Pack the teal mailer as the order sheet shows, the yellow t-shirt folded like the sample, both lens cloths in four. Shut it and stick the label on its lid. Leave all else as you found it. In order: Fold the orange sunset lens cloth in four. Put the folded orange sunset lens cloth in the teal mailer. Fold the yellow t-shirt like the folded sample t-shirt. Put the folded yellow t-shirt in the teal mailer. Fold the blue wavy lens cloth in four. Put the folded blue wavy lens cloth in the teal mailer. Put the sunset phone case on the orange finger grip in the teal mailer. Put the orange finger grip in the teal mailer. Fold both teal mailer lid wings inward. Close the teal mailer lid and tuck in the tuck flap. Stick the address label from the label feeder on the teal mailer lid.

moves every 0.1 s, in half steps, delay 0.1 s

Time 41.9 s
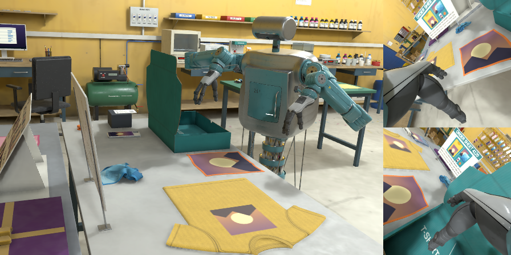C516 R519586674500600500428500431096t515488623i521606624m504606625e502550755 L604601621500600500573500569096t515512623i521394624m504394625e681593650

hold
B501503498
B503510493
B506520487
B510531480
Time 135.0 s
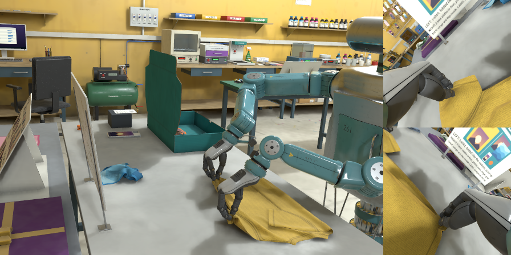C516 R523634568499600500406499466000t515535625i522549625m504547625e565561644 L529630494499600500594500534000t515462625i521448626m504450625e622594484

R511482504496500508500 L528456511496500508500
R512484505496500508500 L532456512496500508500
R512486505496500508500 L534460513496500508500
R514488507498500510500 L539468514496500508500
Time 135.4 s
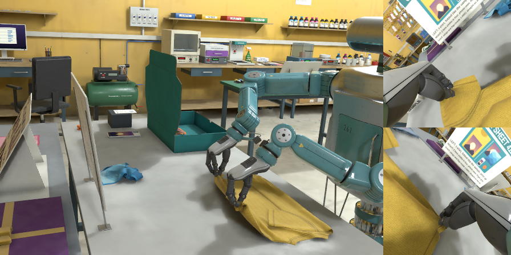C516 R525630569493600497406493466000t515535625i522549625m504547625e566561647 L534620496493600498594507534000t515462625i521448626m504450625e625596480

R518490506496500508500 L543472516496500508500
R519492507496500508500 L547476518496500508500
R519494507496500508500 L551478520496500508500
R519494507498500510500 L554480520496500508500e527514482
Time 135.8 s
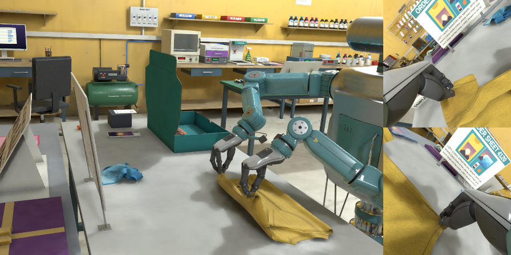C516 R528628570487599495407486466000t515535625i522549625m504547625e567561651 L544614499486599496593514534000t515462625i521448626m504449625e631600477

R516494507496500508500 L551482520498500507500
R515496505498500507500 L540486516497500505500
R511496504497500505500 L529490512
L516494507498500501500
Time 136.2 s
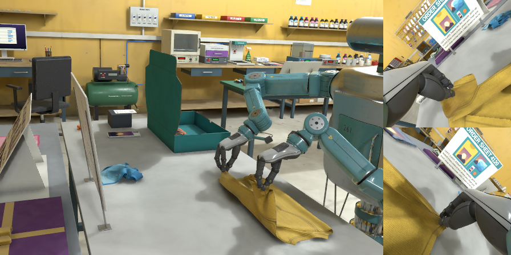C516 R532627571481598493408480466000t515535625i522549625m504547625e568562653 L553611503481598493592520534000t515462625i521447626m504449625e636603474

R501500502
hold
hold
hold
hold
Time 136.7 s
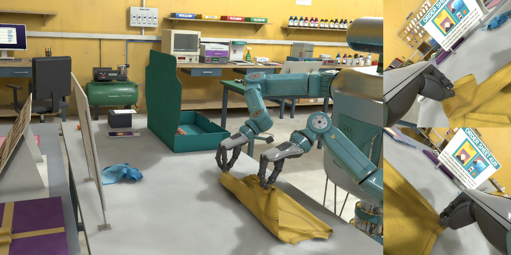C516 R532626572480598492408479467000t515535625i522549625m504547625e568563654 L555610503481598493592520534000t515462625i521447626m504449625e636603474

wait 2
R504500502500500503500 L510506502500500503500
R508500504500500506500 L519510507498500507500
R514502507496500508500e504504505 L530516511496500508500
R516504507495500510500 L536516514495500510500
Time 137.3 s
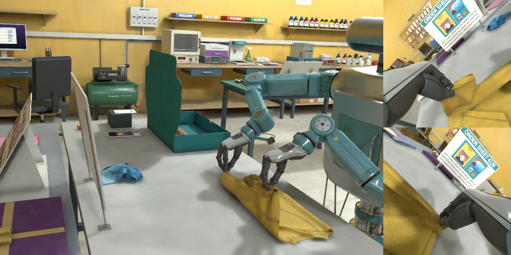C516 R533626572478597492409476467000t515535625i522549625m504547625e569563655 L557612504478597492591524533000t515462625i521447626m504449625e639605474

R519504507496500511500 L540520516495500510500
R519504507498500510500 L543522516496500511500
R516504507496500508500 L539522514498500510500
R515506505496500508500 L534522513498500507500
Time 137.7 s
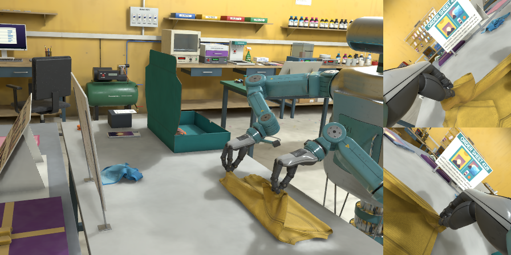C516 R536627573471595489411469467000t515535625i522549625m504547625e570565656 L565616507470595490589532533000t515462625i522447626m504449625e647609473

R512506505496500508500 L530524511497500505500
R511506504496500508500 L528526511497500505500
R511508504496500508500 L525526511498500504500
R511510504498500507500 L525526511498500504500e527508495
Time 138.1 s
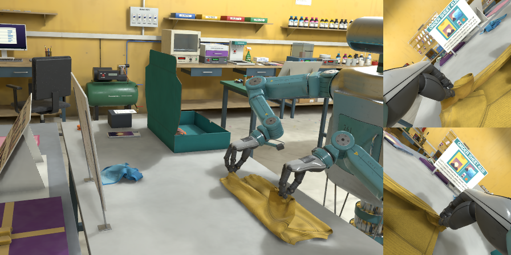C516 R539628574465593487413463468000t515535625i522549625m504547625e571568658 L571621509466593488588536532000t515462625i522447626m504449625e654613473

R511512504498500507500 L523528509498500504500
R510512502 L522528507
R508512504498500504500 L519526507500500503500
R505510503498500504500 L518522509500500503500
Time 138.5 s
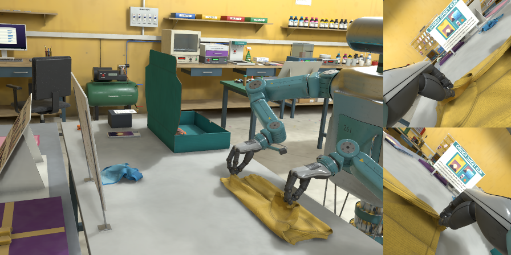C516 R541630575461591486414459469000t515535625i522549625m504547625e572571658 L576626511464592487587539532000t515462625i522447626m504449625e660615472

R505508503498500504500 L514518507
R504506502 L508512504498500501500
R503504500500500503500 L504506502
L503504500
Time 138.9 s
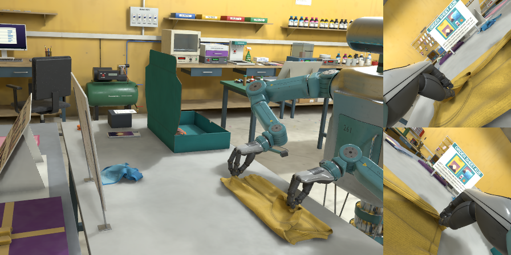C516 R542632575459590485416456469000t515535625i522549625m504547625e573573658 L579629512462592487586540531000t515462625i522447626m504449625e664616472

hold
L500500500
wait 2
R501500502500500497500t501513496i499494498m500499499 Lt501488496i499508497m501501499
R504502502t500503498i499506500m500509500 L504500502t501500498i500497499m500492500
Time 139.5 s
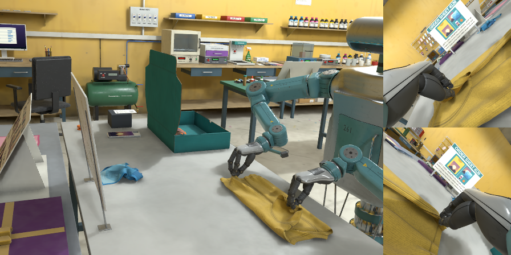C516 R542632575458590485416456469000t515535625i522549625m504547625e573573658 L579630512462592486586540531000t515462625i522447626m504449625e664616472

R505502503502500496500t500492499i499516501m500522502 L507502502502500499500t500511499i500486500m500487499
R508504504503500495500t500487499i499518500m500518500e497492497 L510502502502500496500t500515500i499484500m500483500
R508504504502500493500t500487500i500516499m500514499 L510502502t500514500i499485499
R508504504502500493500i500508499m500506499 L508502504500500497500t500507500i500493499
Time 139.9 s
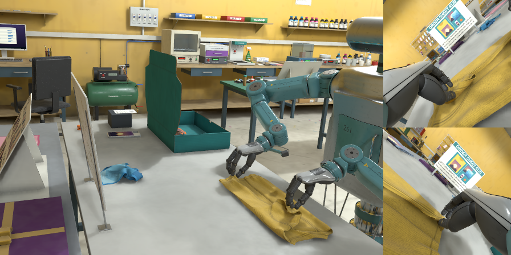C516 R543633576461591486414459469018t515530624i521562626m504564626e572572658 L580630512463592487587539532018t515470624i521436626m504437624e665616472

R508504504502500493500t500498500 L510502505500500497500i500498499
R511500504503500495500 L510500505502500496500
R511500504503500495500 L508498504
R512500505502500493500 L508498504500500497500
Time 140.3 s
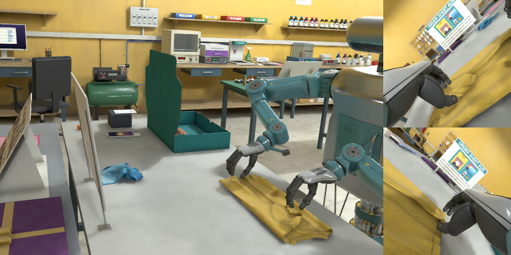C516 R545633577465593487413463468031t515524624i521570625m504570625e572572659 L582630513465593488587537532032t515477624i521430625m504430625e666617473

R511500504502500493500 L507498502500500497500
R508500504502500493500 L505498503502500496500
R504498502502500493500 L503496500503500495500
R504494502502498493500 L499492498503502495500
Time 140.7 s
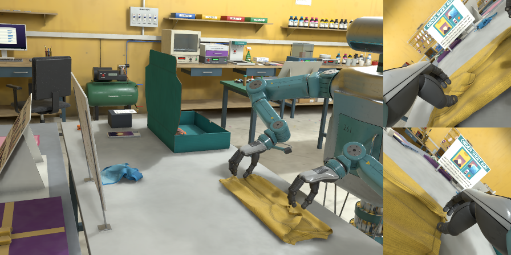C516 R548633578470595489411468468031t515524624i521570625m504570625e573571659 L584630514467594488588535532032t515477624i521430625m504430625e666617473

R501488502504494492500 L496488495504506492500
R501480502505492490500 L495482494504508489500
R500476503505490490500 L495480491502510487500
R498472501504490492500 L494478490504510486500
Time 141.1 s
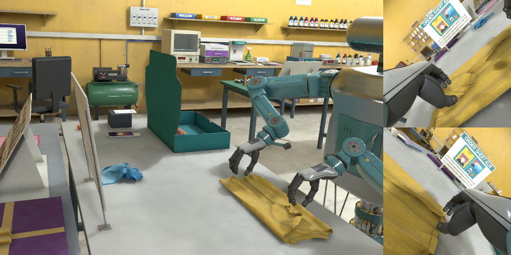C516 R549631578476597490410474464031t515524624i521570625m504570625e573568661 L583628513473596492591528530032t515477624i521430625m504430625e663615472

R498470501504488492500 L494476490504512486500
R497472503505488490500e502466514 L492474491504512489500e476478478
R497474503505486490500e503466513 L491476489502514490500
R495474504505486493500e506470516 L491476489502514490500
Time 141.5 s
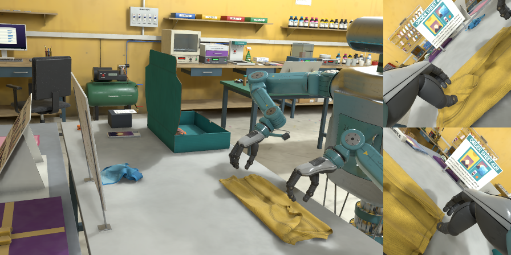C516 R549625578483598491412481456031t515524624i521570625m504570625e574562664 L582623511481598496596519522032t515477624i521430625m504430625e658612468

R495472507505484493500 L491474489502516490500
R494470508506480492500 L490472488502520490500
R492470509505478490500 L487470488501522489500
R492470509506478492500 L487470488501522489500
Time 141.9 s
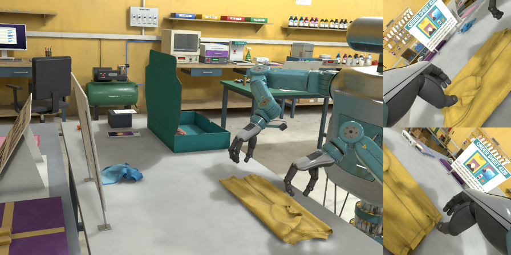C516 R548619580489599494418488445031t515524624i521570625m504570625e575555668 L581617509488599499599512510032t515477624i521430625m504430625e654607464

R491472511506480492500 L487470488501522492500
R491472511505478493500 L488472486501520492500
R491474511506480495500 L490476488501518492500
R493478511506482495500 L489478491499518493500
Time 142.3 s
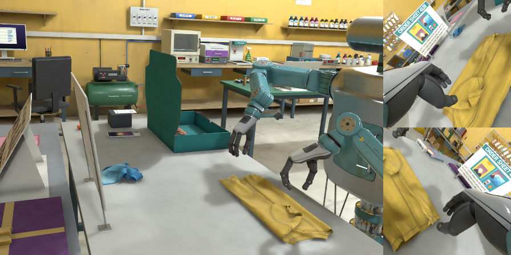C516 R546613582496600496427495432031t515524624i521570625m504570625e578550671 L578611507495600501600505495032t515477624i521430625m504430625e650601461

R495482507505486496500 L491482492499516496500
R497486505503488497500 L492484494500512497500
R497490503 L496490495500506497500
hold
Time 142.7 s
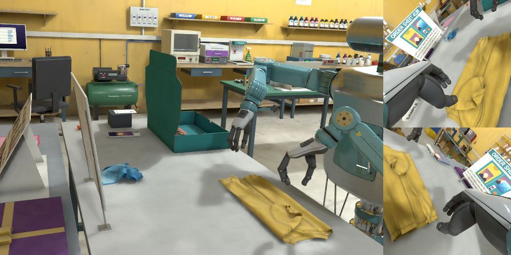C516 R545609584499600500435499424031t515524624i521570625m504570625e579548672 L576607505499600501599501483032t515477624i521430625m504430625e647597459

hold
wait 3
R501502502
hold
hold
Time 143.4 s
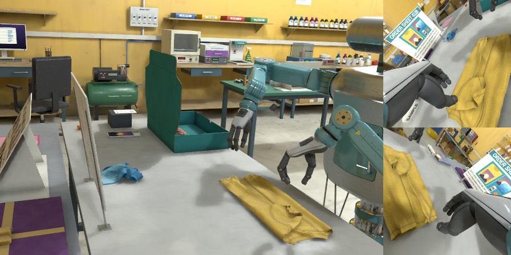C516 R545609584499600500435499424031t515524624i521570625m504570625e579547672 L576607505500600500598500483032t515477624i521430625m504430625e646597459

R500502500500498500500t500499500m500501500 L498500501t500501500i500499500m500499500
R504502502500494500500t500496500i500503500m500504500 L493502511500506500500t500503500i500497500m500496500
R508504504500490500500 L487504522500510500500
R514504504500486500500 L482506531500514500500
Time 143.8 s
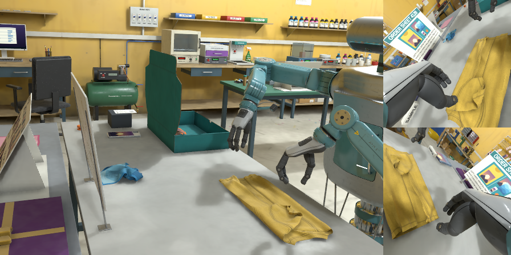C516 R546609584499600500438499422035t515522624i521572625m504572625e579548673 L575607506500600500598500480035t515478624i521428625m504428625e646597460

R517506504500482500500 L476506536500518500500
R518508506500480500500e508496509 L472508542500522500500
R519508507500478500500 L471508546500524500500
R522508507500476500500 L469510553501526502500
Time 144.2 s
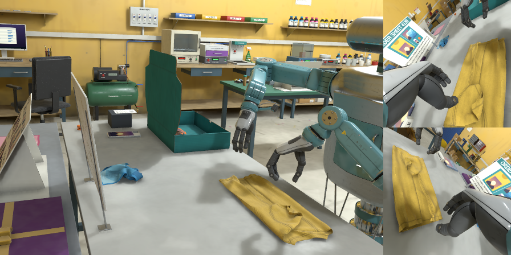C516 R549611585499600500448499414038t515520624i521573625m504574625e581548675 L570609514501600500594500467038t515479624i521427625m504426625e640597464

R522510507502474499500 L467510554501526502500
R522510507502474499500 L466512555500526500500
R521510506500474500500 L464512557500526500500
R521510506500474500500 L466512555500526503500
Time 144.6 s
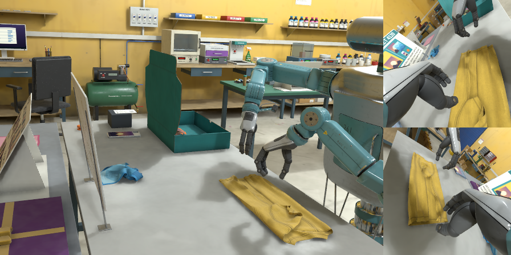C516 R554613587499600500465500406038t515520624i521573625m504574625e583548677 L564611526501600500586499449038t515480624i521427625m504426625e633596470

R520510504499474498500 L467512554500524503500
R515510503499476498500 L469512553500522500500
R513512502500480500500 L470514552500520500500
R511514501500480500500 L471514549501518502500
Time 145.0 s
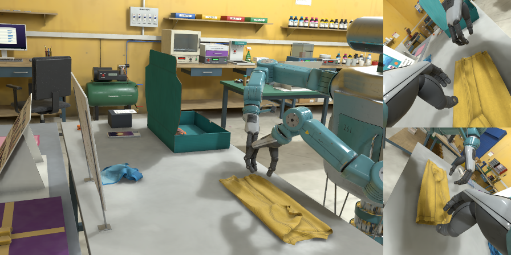C516 R558615587500600499483499402038t515520624i521573625m504574625e583549677 L557614537500600500576500435038t515480624i521427625m504426625e626595478

R512514498500480500500 L473516549501516502500
R510516494500480500500 L472516550500516500500
R511518491500480500500 L472518553500516500500
R512520490500480500500 L472522553500514500500
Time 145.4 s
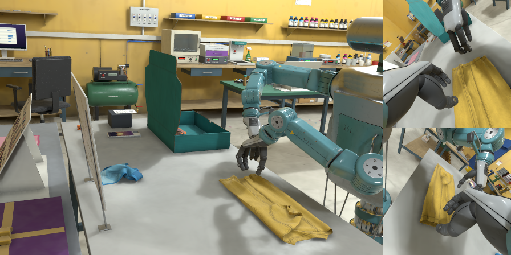C516 R560618587500600499497499400038t515520624i521573625m504574625e582551676 L551617548500600500568500426038t515480624i521427625m504426625e620593487

R511522488500482500500 L472524553501514502500
R511522488500482500500 L472524553501514502500e474476538
R511520488500482500500 L473522552501514502500e471464530
R510520487500482500500e485500479 L475522548500514500500e473464533
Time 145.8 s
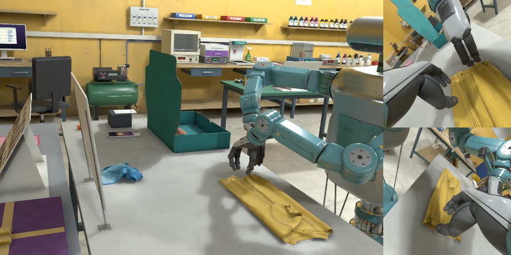C516 R563623584500600499511499401038t515520624i521573625m504574625e579552673 L545622560500600500560500420038t515480624i521427625m504426625e615590497

R510520487500484500500 L478520545500512500500e477468538
R508518488500486500500 L478518539500510500500e481470540
R508514491500490500500 L482516534500508503500e486474536
R506512492500492500500 L486514527501506502500e489480530
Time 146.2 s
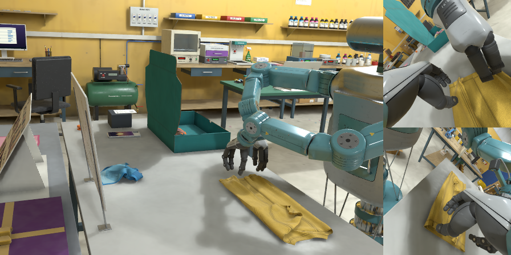C516 R564627582500600499522500402038t515520624i521573625m504574625e576553669 L541626569501600500552500415038t515480624i521427625m504426625e610583505

R503508495500494500500 L490508519500504500500e492486525
R500504497500496500500 L495504510500502500500e496492514
Le500498503
R502500499 L500500500
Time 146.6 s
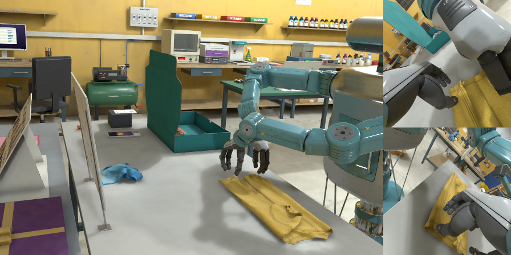C516 R565628581500600500526500403038t515520624i521573625m504574625e575554667 L539628572500600500550500414038t515480624i521427625m504426625e608579510

hold
hold
hold
R502506499 L500506500
R502512496 L500512497e499498498
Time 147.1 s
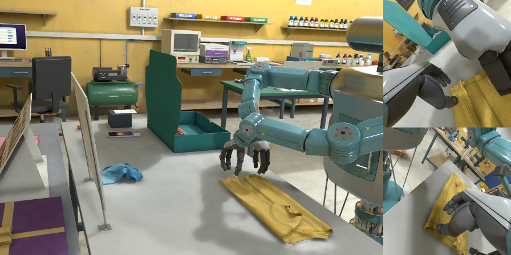C516 R565628580500600500526500403038t515520624i521573625m504574625e575554667 L539628572500600500550500414038t515480624i521427625m504426625e608579510

R503520495 L499518496e499498496
R505522493 L498522494e500500497
R503522495 L500524497e500502500
R502520496 L500520497e501502502
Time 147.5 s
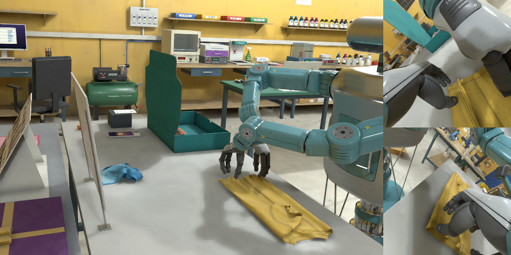C516 R566632579500600500526500403038t515520624i521573625m504574625e574555666 L539631571500600500550500414038t515480624i521427625m504426625e608579510

R502520499 L500518497e500502503
R500518500 L500518500e500500503
R500516500 L501516502e500500503
R500514500 L500514500e500500503
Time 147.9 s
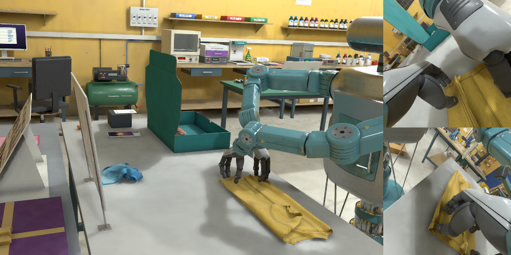C516 R566635579500600500526500403038t515520624i521573625m504574625e573557664 L539635571500600500550500414038t515480624i521427625m504426625e608580510

R500512500 L500512500e498498501
R500508500 L500508500e497498500
L500506500e498498501
R500504500
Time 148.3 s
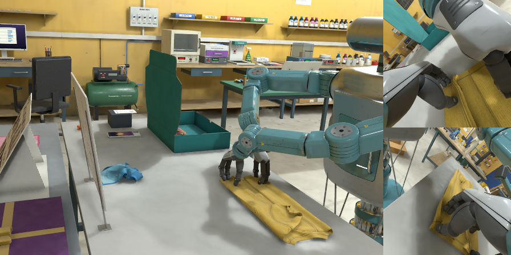C516 R566638579500600499526500403038t515520624i521573625m504573625e573558664 L539638571500600500550500414038t515480624i521427625m504426625e608579510

hold
Ri500501500 Li500499500
Ri500501501 Li500499501
Rt499501501m500500501 Lt500499501
R500504497t500505500i500496500m500496500 L500502497t500496500i500504500m500504500
R500504494i500495500m500495500 L500502494t500495500i500505500
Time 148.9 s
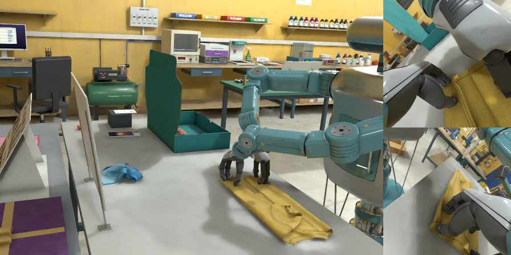C516 R566638579500600499526500403038t515520625i521572626m504573625e573558664 L539638571500600500550500414037t515479625i521427626m504426625e608579511

R502504493t500506500i500495500m500495500 L502502493t500494500i500506500m500504500e498494488
R502504496i500495500m500495500 L502502493i500505500m500504500e498492488
R502504496t500504500i500495500m500495500 L502502493t500496500i500506500m500504500e498494491
R502504496t500505500i500495500m500495500 Lt500495500i500506500m500504500
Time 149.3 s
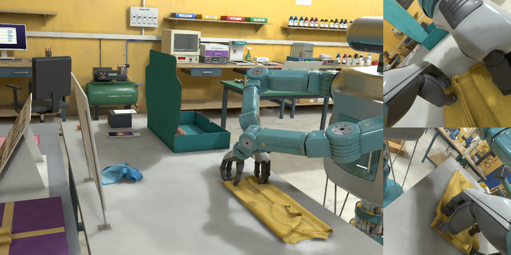C516 R566638577500600499526499403026t515525625i521566625m504567625e572558663 L539638570500600500550500414026t515473625i521433626m504432625e608578509

R502504496t500505500i500495500m500495500 L502502496t500495500i500506500m500504500
R502504496t500505500i500494500m500495500 L500502494t500495500i500506500m500504501
Rt500505500i500494500m500495500 L500502494t500495500i500506500m500504501
R502504496t500506500i500494500m500495500 L500502494t500495500i500506500m500505500
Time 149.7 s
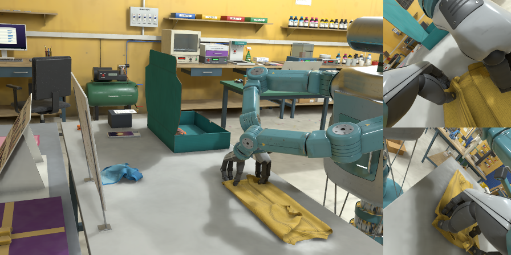C516 R567638576500600499526499403016t515530625i521560626m504561625e572558662 L540638569500600500550500414015t516469625i521440626m504437626e608578507

Rt500506500i500494500m500495500 L503504495t499494499i500507499m500506499
R502504496t500507500i500493500m500495500 L502504493t500494499i500508499m500506499
Rt500508499i500493499m500495500 Lt500494500i500507499m500505500
Rt500504499i500491498m500494500 Li500507499m500505500
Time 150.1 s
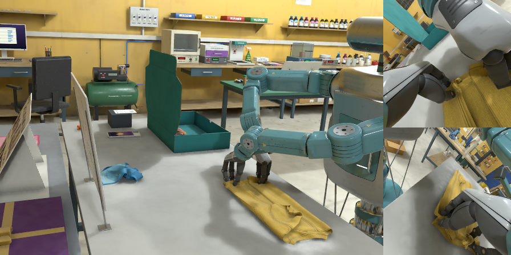C516 R567638575500600499526499403007t515533626i521555627m504556626e571558661 L540638568500600501550501414006t515465625i521445626m504443625e608578506

R501506502m500494500 Lt500499499i500502499m500505500
Ri500497499m500493499 Lm500506500
Rt501506499i500497499m500497499 Lm500507499
Rt501512497i499494498m500497498 Lm500507499
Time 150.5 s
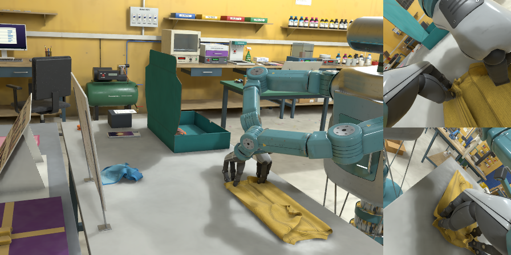C516 R567638575500600499526499403004t514532626i521550626m504552627e571558661 L540638568500600500550500414005t515468625i521449626m504447626e608578506

Rt502518495i499491497m501495497 Lt501490498i500505498m500502498
Rt502520494i499489496m501494497 Lt501485496i499508497m501502497
Lt502480494i499510496m501504497
Li499510496
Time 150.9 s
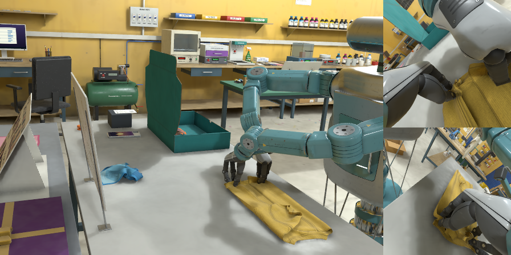C516 R567638575499600499526499403003t515533626i522549625m504552626e571558661 L540638568500600500550500414003t515468625i521451625m504449625e608578506

Rt502520494 L500502500
hold
Rm500493497
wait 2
Ri497490496
hold
R500498500 L502496499
R502490499 L500486497
R502480496 L500476494
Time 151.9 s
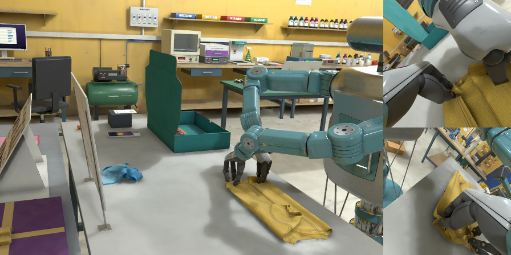C516 R567637575500600499526500403003t514533626i521549625m504552626e571558661 L540638568500600500550500414002t515468625i522452625m504449626e608578505

R503472495 L500470494
R502466493 L502466493
R502464493 L504466492
R504464489 L504464489
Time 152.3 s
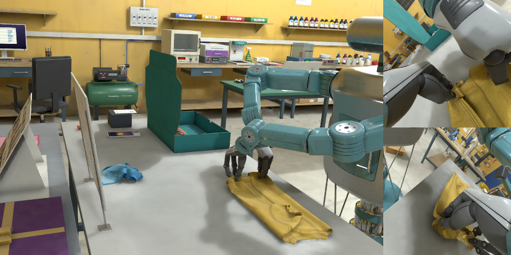C516 R568631574500600500526500403002t514533626i521549625m504552626e571556661 L540631566500600500550500414002t515468625i522452625m504449626e607575502

R505462485 L505462485501502502500
R509460479 L506458479
R511456475 L508456472504502502500
R511454470e489470478 L511456470e508480454
